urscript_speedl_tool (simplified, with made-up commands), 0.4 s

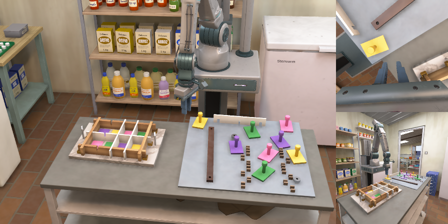R 50 913 1451, 0 100 0, -58 -1 -81, 21. Base. Camera 1009, -2 54 84, 100 3 0

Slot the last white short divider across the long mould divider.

speedl(in_tool([0.216, -0.179, 0.014, -0.01, 0.00, -0.74]), a=5)
rq_move(207)
set_base([0.000, 0.000, 0.000])
